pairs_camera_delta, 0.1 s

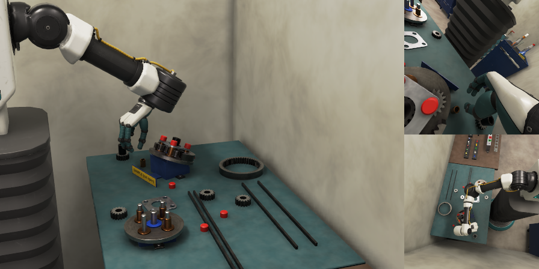R -215 39 1626, -2 96 29, -76 17 -63, 22, tips 14 29 124, 24 65 125, 7 66 125, -10 40 66, -22 39 59. Base. Camera 1491, -1 -94 -33

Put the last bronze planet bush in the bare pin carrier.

position x=+20 y=+10 z=+15 rotation rx=+0.2 ry=+0.0 rz=-0.3 grip=+1 thumb thumb_x=+0 thumb_y=+0 thumb_z=+0 index index_x=+0 index_y=+0 index_z=+0 middle middle_x=+0 middle_y=+0 middle_z=+0 ring ring_x=+0 ring_y=+0 ring_z=+0 little little_x=+0 little_y=+0 little_z=+0 | base forward=+0 left=+0 turn_left=+0.0
